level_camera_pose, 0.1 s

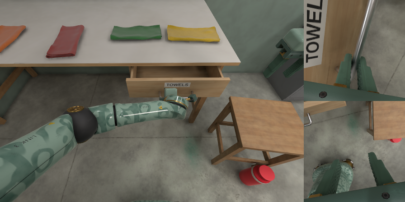R 365 276 299, 0 100 9, 100 0 1, 49. L 74 533 401, -2 69 72, 1 72 -69, 12. Base. Head 0 54. Camera 1227, 0 81 58, 100 0 0
R591569325500600509600500501049 L519633350498569572501572431012 B500500500 E500500

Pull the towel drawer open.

R591569324500600509600500501049 L519633344498569572501572431000 E500501
